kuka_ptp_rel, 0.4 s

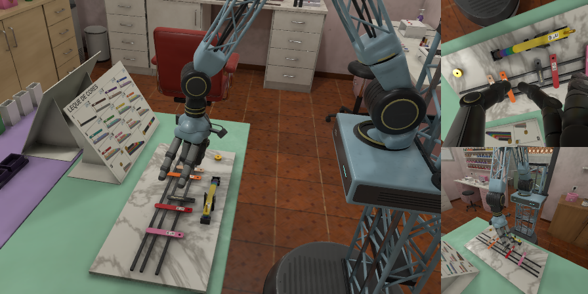R joints -1 30 8 121 -8 30 -55, 605 69 115, 1 0 -100, 35 94 0, 12, tips 0 -19 176, 30 116 165, 0 16 178, -30 124 157. Torso joints 517. Camera 421 944 778, 10 -82 -56, -99 -15 5

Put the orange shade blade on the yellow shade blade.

PTP_REL {A1 5.21, A2 3.24, A3 3.09, A4 -1.68, A5 -5.17, A6 -0.91, A7 -14.40}
GRIP(12.2)
